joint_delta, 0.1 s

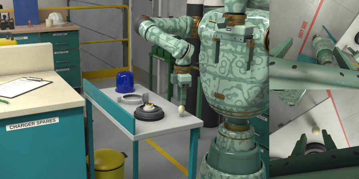R joints 104 12 -105 104 -113 90 -87, 400 2 952, 0 1 -100, 47 88 0, 42. L joints 134 49 -109 87 157 -125 81, 499 310 1182, 0 0 -100, 0 -100 0, 110. Torso joints 322. Base. Camera 1392 985 1435, -58 -76 -30, -80 61 0

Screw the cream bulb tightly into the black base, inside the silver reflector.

R486488493483493491502500 L499500500499500500499500 B500500500
